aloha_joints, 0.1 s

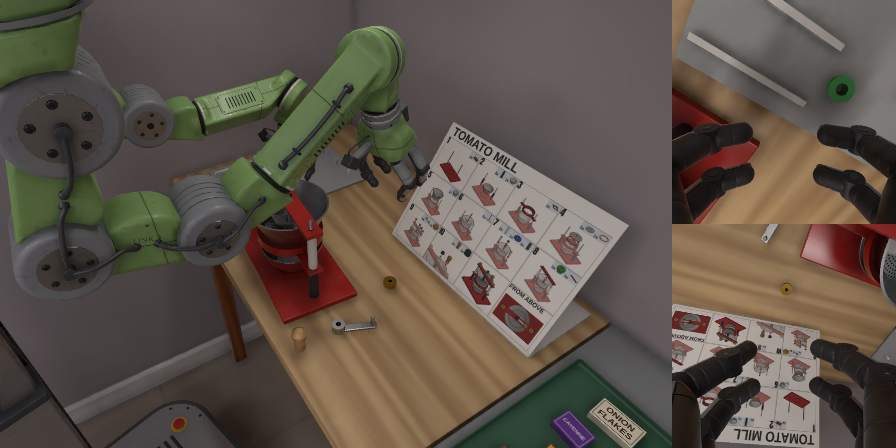R joints 16 -17 82 65 126 147 18, 523 -303 303, 31 0 -95, 0 100 0, 44, tips 19 -30 146, 18 30 146, -18 30 146, -18 -30 146. L joints -15 28 25 38 144 111 -6, 606 57 72, 0 0 -100, 97 25 0, 47, tips 18 32 130, 18 -31 131, -18 -31 131, -18 32 131. Torso joints 839. Base. Camera -45 -700 794, 55 52 -65, 68 -73 0
[-0.262, 0.491, 0.432, 0.669, 2.511, 1.934, -0.113, 0.37, 0.018, 0.032, 0.130, 0.018, -0.031, 0.131, -0.018, -0.031, 0.131, -0.018, 0.032, 0.131, 0.281, -0.289, 1.424, 1.130, 2.201, 2.563, 0.308, 0.35, 0.019, -0.030, 0.146, 0.018, 0.030, 0.146, -0.018, 0.030, 0.146, -0.018, -0.030, 0.146, 0.839, 0.000, 0.000, 0.000]

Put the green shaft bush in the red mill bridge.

[-0.261, 0.495, 0.429, 0.667, 2.513, 1.931, -0.113, 0.38, 0.018, 0.032, 0.131, 0.018, -0.031, 0.131, -0.018, -0.031, 0.131, -0.018, 0.032, 0.131, 0.279, -0.286, 1.422, 1.128, 2.201, 2.562, 0.310, 0.35, 0.019, -0.030, 0.146, 0.018, 0.030, 0.146, -0.018, 0.030, 0.146, -0.018, -0.030, 0.146, 0.839, 0.001, 0.001, 0.000]
